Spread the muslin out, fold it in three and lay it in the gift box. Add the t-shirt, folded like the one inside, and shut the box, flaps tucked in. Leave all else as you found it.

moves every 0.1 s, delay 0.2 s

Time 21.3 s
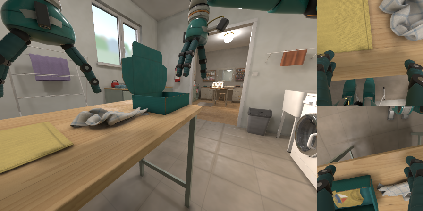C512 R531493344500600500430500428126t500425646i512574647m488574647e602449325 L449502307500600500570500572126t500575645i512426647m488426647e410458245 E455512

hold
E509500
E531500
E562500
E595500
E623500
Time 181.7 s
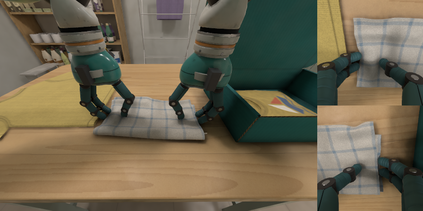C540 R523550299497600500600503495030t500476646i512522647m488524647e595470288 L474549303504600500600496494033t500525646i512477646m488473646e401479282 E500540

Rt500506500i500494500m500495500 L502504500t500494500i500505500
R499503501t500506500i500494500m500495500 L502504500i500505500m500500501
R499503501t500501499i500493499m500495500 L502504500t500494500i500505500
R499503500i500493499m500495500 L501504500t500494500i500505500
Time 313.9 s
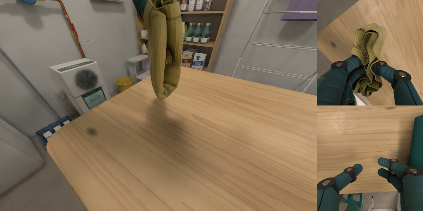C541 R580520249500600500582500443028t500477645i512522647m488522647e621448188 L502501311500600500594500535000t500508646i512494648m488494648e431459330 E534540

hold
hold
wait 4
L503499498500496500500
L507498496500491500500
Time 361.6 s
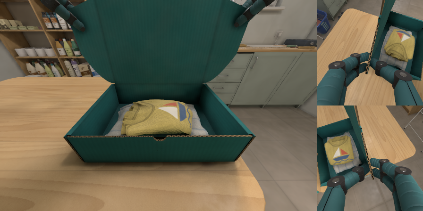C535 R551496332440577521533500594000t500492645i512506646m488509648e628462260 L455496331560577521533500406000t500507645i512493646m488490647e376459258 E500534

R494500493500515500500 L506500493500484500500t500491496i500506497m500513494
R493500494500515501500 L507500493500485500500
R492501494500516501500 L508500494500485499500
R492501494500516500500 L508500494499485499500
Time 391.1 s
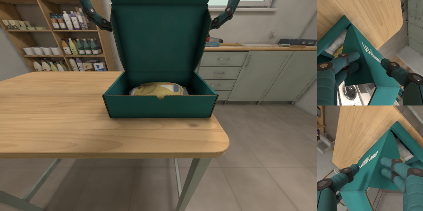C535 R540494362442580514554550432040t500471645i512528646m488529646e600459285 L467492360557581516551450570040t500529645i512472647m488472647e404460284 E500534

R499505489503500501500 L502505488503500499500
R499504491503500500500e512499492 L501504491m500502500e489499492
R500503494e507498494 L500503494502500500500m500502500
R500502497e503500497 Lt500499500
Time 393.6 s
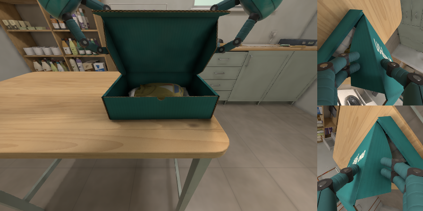C535 R540507341440574531553566447040t500471645i512528646m488528647e623464266 L468506339559574533551434556038t500528645i512472647m488473646e382465266 E500534

Rm500498500 Lt500498500
hold
hold
R500503498501500501500 L501504498501501500500
R500507496502500501500 L501507496502501500500
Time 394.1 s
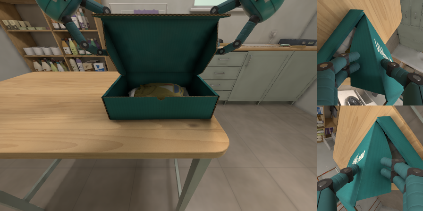C535 R540508341440573531553566447040t500471645i512528646m488528647e624464266 L468506339559573534551434555039t500528645i512472647m488472647e381465265 E500534

R500510494504500500500 L500510494503500500500
R500512493504500500500 L500513493504500499500t500499500
R499514493504499501500 L500514492504501499500
R500514494505499501500 L500515493505501500500
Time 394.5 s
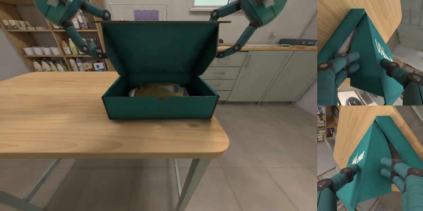C535 R540510339439572533553568450040t500471645i512528646m488528647e625465264 L468509337559572536551432553039t500528645i512472647m488472647e380466264 E500534

R500514495505500500500 L501515494505500500500
R500515494505500500500 L501515494505500500500
R499515495506499500500 L500515495505501500500
R500515496506500501500 L500515496506501500500
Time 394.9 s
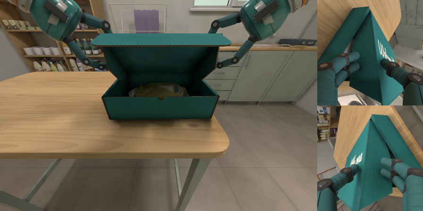C535 R540516336438569537553572455040t500471645i512528646m488528647e627467261 L468515334560569540551428547039t500529646i512472647m488472647e378468261 E500534

R500511497504500501500 L500512497505500500500m500502499
R500507498503500500500 L500508498503500500500
R500503499
R500502500m500498499 L501502500
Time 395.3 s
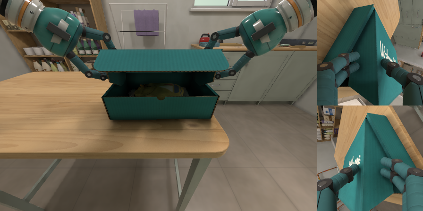C535 R540522334438566542553575461039t500471645i512528646m488527647e629469259 L468520332560566545552425541039t500529646i512472647m488472647e376471258 E500534

hold
hold
hold
R503497500499500500500t500491500i500509500m500509500 L500500501500502504500t500498500m500503500
R508492500498500500500t500487500i500513500m500516500 L499499501500504507500
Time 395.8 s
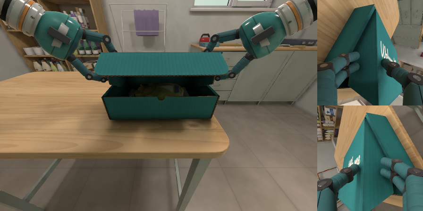C535 R540523334438565543553576462039t500471645i512528646m488527646e629470258 L468521332560565546552424540040t500529646i512472647m488472646e376471258 E500534

R511485501496501499500i500512500m500517499 L499498502500505510500
R512480500494502499500m500509500 L499497502500506512500
R506472496490504499500m500502500 L499498501500504508500
R499468492487506498500 L499500501499502503500t500498499m500501500
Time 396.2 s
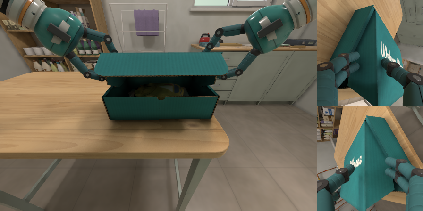C535 R543519334439567541554574459061t500460645i512538646m488539646e630467257 L468521332556571543560429537040t500529646i512472647m488472647e377470260 E500534

R494468490486508498500 Lm500499500
R493473489485510498500e493480508 Lm500498500
R492479489485511497500
R491484489486511497500
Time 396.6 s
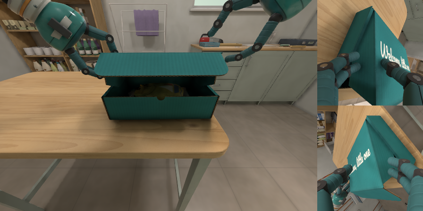C535 R544507331444575534551564443066t500458645i512541646m488542646e629460258 L467520332553575540567434534038t500529645i512472647m488474646e379468262 E500534

R490491490487510496500
R487496491487510495500
R484499492488511494500
R481500492488511494500 Lt500498500
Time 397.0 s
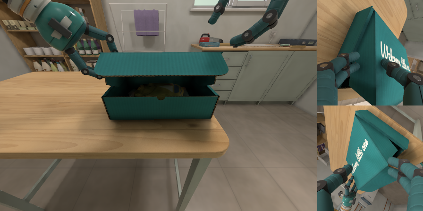C535 R541500327451583527543550425066t500458645i512541646m488542646e625454263 L467520332553575540567434535039t500529645i512472647m488473647e379468262 E500534

R478500493488512493500
R475500493489512493500
R472499493490512492500
R471499494491512492500
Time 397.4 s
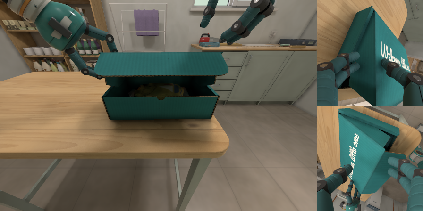C535 R532500323464592516532529410066t500458645i512541646m488542646e616451272 L467520332553575540567434535039t500529645i512472647m488473647e379468262 E500534

R469501494491512492500
R467504495492512492500
R466510496493511492500
R467514497494510493500
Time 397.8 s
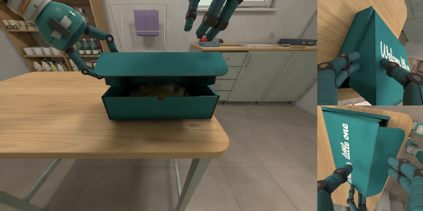C535 R520500319478597508517512402066t500458645i512541646m488542646e601447283 L467520332553575540567434535039t500528646i512472647m488473647e379468262 E500534

R475513498496507495500e469499510
R485508499499504497500
R493503499500502499500
hold
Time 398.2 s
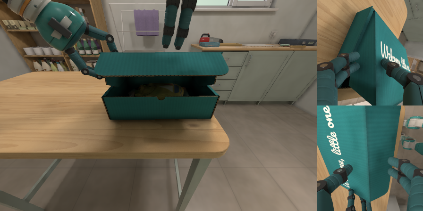C535 R507505318489599501503502400066t500458645i512541646m488542646e583447290 L467520332553575540567434535039t500529646i512472647m488473647e379468262 E500534

hold
R500503500
R499506500
R499510500
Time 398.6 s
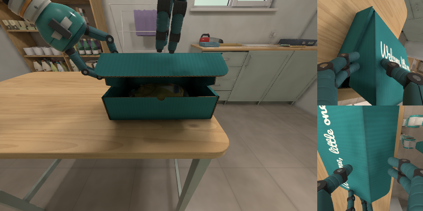C535 R505506318490599501502501400066t500458645i512541646m488542646e581447290 L467520332553575540567434535039t500528646i512472647m488473647e379468262 E500534

R499511500
R499513500502500500500
R499512499505500500500
R500509499505500500500
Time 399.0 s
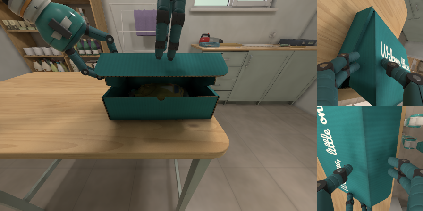C535 R505510318490599501502502400066t500458645i512541646m488542646e581449291 L467520332553575540567434535039t500528646i512472647m488473647e379468262 E500534

R500505499505500501500
R500503500 Lt500499500
hold
L500500500
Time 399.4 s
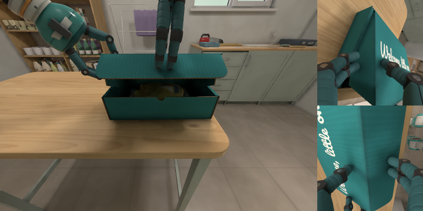C535 R505514317489599508502508400066t500458645i512541646m488542646e582450291 L467520332553575540567434535038t500528646i512472647m488473647e379468262 E500534

Lt500500499
hold
Ri500500501
L498497501501501501500i500505500m500505500
L494492503501502502500t500501501
Ri500499500 L491487507501504504500i500505500m500505500
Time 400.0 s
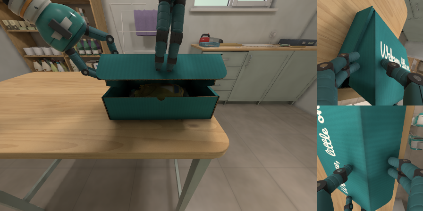C535 R505514317489599509502509400066t500458645i512541646m488542646e583450291 L467521332553575540567434535039t500528645i512472647m488473647e379468262 E500534

L490484512502507506500t500498500i500502499m500501499
L495487518502510507500t500488497i500508498m500507498
L504494523503511508500t500495500i500502500m500502500
L511500526503510508500t500496501m500501501
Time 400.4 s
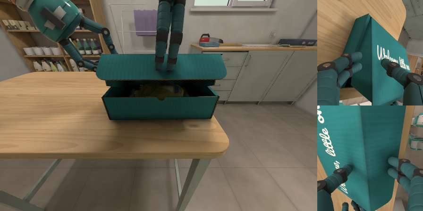C535 R505514317489599509502509400066t500458645i512541647m488542646e583450291 L464516335551577538573438529034t500529646i512477647m488477646e379466262 E500534

L514502526503509507500t500495499i500505499m500504499e524500525
L516501526503508507500t500500501i500499501m500499501
L517501525503508507500
Ri500499500 L518501523504509506500
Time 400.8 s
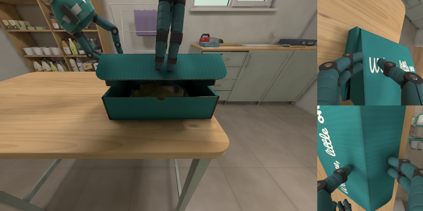C535 R505514317489599509502509400066t500458645i512541647m488542646e583450291 L467515346548581534583445514024t500521645i512481646m488480646e388466272 E500534

L519502522504509506500t500501500i500498500m500499500
L521504521503508506500
L522506520503508506500
L522507518504508506500
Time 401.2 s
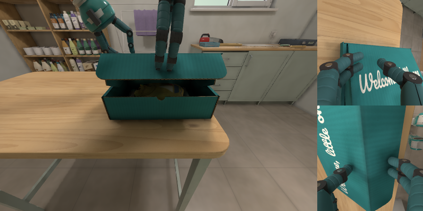C535 R505514317489599509502509400066t500458645i512541647m488542646e583450291 L475515356544584532588453500026t500522646i512480647m488479647e400467281 E500534

L523508517504508506500
L523509516503508505500
L523511515503508505500
L522513514503508505500
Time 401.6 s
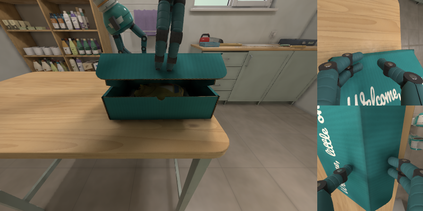C535 R505514317489599509502509400066t500458645i512541647m488542646e583450291 L485518364541586530591461487026t500522645i512479647m488479647e414468289 E500534

L521516513503508505500
L517520511503507505500
L514523509503505504500
L510526506503504502500
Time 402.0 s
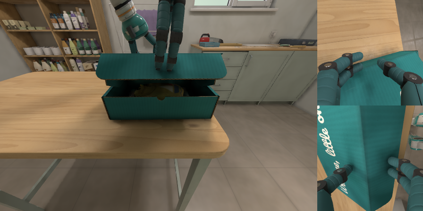C535 R505514317489599509502509400066t500458645i512541647m488542646e583450291 L494524370538588528591469474026t500522645i512479647m488479647e429470293 E500534

Ri500499499 L505528502502502501500
L502524499501501501500
L501516497
Ri500499500 L500509497
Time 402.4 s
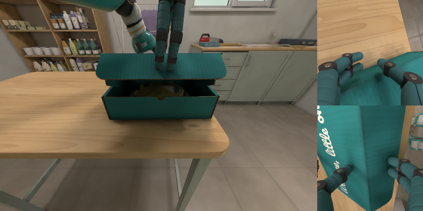C535 R505514317489599509502509400066t500458645i512541647m488542646e583450291 L499535373536589529591474467026t500522645i512479647m488479647e437476293 E500534

L500504499
L500501500
hold
hold
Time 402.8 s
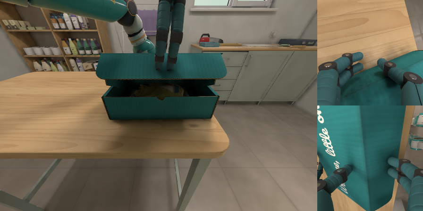C535 R505514317489599509502509400066t500458645i512541646m488542646e583450291 L499540372536589529591474467026t500522645i512479647m488479647e437478293 E500534

R500502500502500500500i500499501
R500503500505500500500
R500505501508500500500i500500501
R500507503510500500500
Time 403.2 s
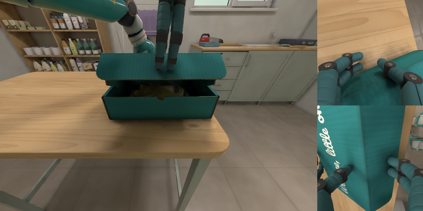C535 R505514317489599511502511401066t500458645i512540646m488542646e583450291 L499540372536589529591474467026t500522645i512479647m488479647e437478293 E500534

R501508504510500500500
R501508505509500500500 L500500500
R500507506507500500500
R500506507506500500500
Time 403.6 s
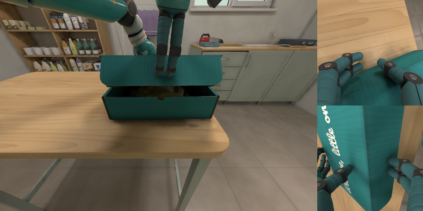C535 R505517319489596524502524403067t500458645i512542647m488542646e584450290 L499540372536589529591474467026t500522645i512479647m488479647e437478293 E500534

R500506507505500500500i500497500
R500506507504500500500
R500506508i500496500m500499501
R500506509i500495500
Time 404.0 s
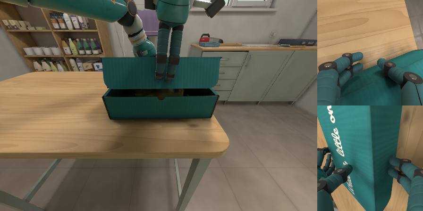C535 R505519321489594531502532405067t500458645i512543647m488542646e584451291 L499540372536589529591474467026t500522645i512479647m488479647e437478293 E500534

R500505507501500500500
R500503505m500497500
R500502504i500494499
hold
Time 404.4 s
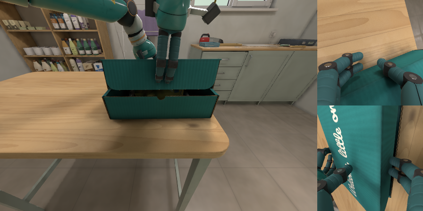C535 R505521323489594532502533406068t500458645i512543647m488543647e584452291 L499540372536589529591474467025t500522645i512479647m488479647e437478293 E500534

Ri500494499m500497500 Lt500501501
Ri500494500m500497500
hold
Ri500493500m500497500 Lt500501500
hold
R500502502502500500500m500497500
R500504501503500500500m500497500
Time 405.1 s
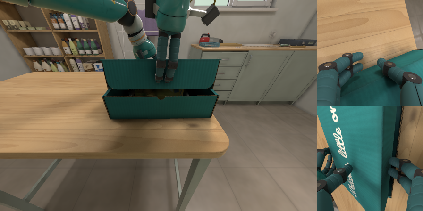C535 R505521324489594533502533406067t500458645i512542646m488542646e583453291 L499540372536589529591474467026t500522646i512479647m488479647e437478293 E500534

R501506500504500500500
R501507500505500500500
R501508500505501500500i500494501
R500508500506501500500
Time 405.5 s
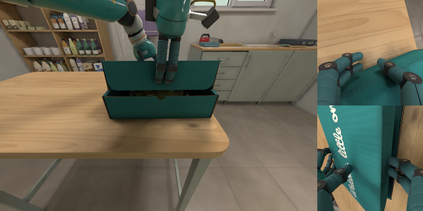C535 R505522323489593536502536407065t500458645i512541646m488541646e584453291 L499540372536589529591474467026t500522646i512479647m488479647e437478293 E500534

R500508499506500500500e499501501
R500508499505500500500i500495500
R500506500504500500500 Lt500502499
R500503501503500500500i500496500
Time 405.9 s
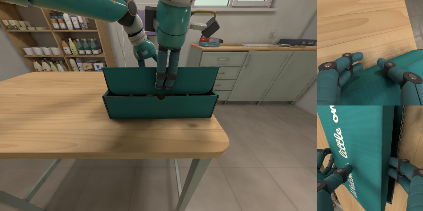C535 R505525322489590542501543410065t500458645i512540647m488540646e583454291 L499540372536589529591474467026t500522646i512479647m488479647e437478293 E500534

hold
Ri500497500
R500501502m500500501 Lt500501501
hold
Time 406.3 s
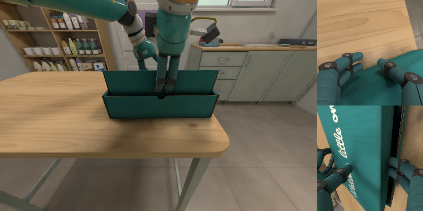C535 R505527322489588545501546411065t500458645i512540647m488540647e583455291 L499540372536589529591474467026t500522645i512479647m488479647e437478293 E500534

Ri500497500 Lt500501501
R500502501500500500500i500498500
R500504501499500500500
R499504499496500500500
R499504498493500500500m500499499
R500503497492500500500
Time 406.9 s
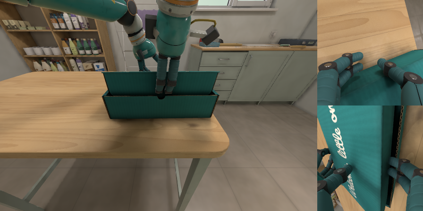C535 R505527322489589544502544410066t500458645i512540646m488541647e583455292 L499539372536589529591474467026t500522645i512479647m488479647e437478293 E500534

R500503498492500500500
R500504498492500500500t500502501
R500505498491500500500
R500506498491500500500i500498500m500501500
